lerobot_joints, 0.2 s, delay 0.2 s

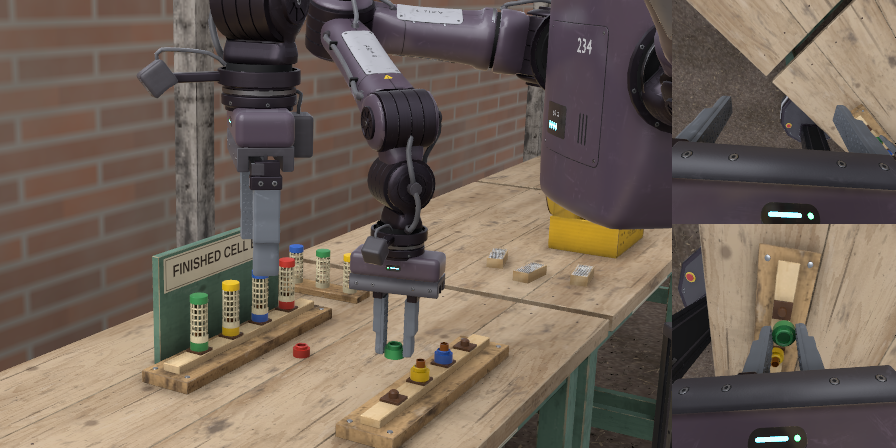R joints 97 17 -111 118 -70 -3 126, 335 -27 104, 0 0 -100, 89 -46 0, 24. L joints 135 36 -134 86 -78 36 130, 539 282 322, 0 0 -100, 0 -100 0, 110. Torso joints 780. Base. Camera 625 1135 549, -17 -96 -24, -98 17 2
{"right_j1.pos": 96.7, "right_j2.pos": 16.8, "right_j3.pos": -111.3, "right_j4.pos": 117.5, "right_j5.pos": -70.1, "right_j6.pos": -3.1, "right_j7.pos": 126.3, "right_grip.pos": 22, "left_j1.pos": 134.8, "left_j2.pos": 35.6, "left_j3.pos": -134.1, "left_j4.pos": 86.0, "left_j5.pos": -78.5, "left_j6.pos": 35.7, "left_j7.pos": 130.0, "left_grip.pos": 100, "t1.pos": 779.7, "forward.pos": 0.0, "left.pos": 0.0, "turn_left.pos": 0.0}

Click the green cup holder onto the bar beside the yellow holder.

{"right_j1.pos": 96.4, "right_j2.pos": 15.7, "right_j3.pos": -110.9, "right_j4.pos": 116.7, "right_j5.pos": -70.2, "right_j6.pos": -3.1, "right_j7.pos": 126.6, "right_grip.pos": 0, "left_j1.pos": 134.8, "left_j2.pos": 35.6, "left_j3.pos": -134.1, "left_j4.pos": 86.0, "left_j5.pos": -78.5, "left_j6.pos": 35.7, "left_j7.pos": 130.0, "left_grip.pos": 100, "t1.pos": 779.6, "forward.pos": 0.0, "left.pos": 0.1, "turn_left.pos": 0.0}
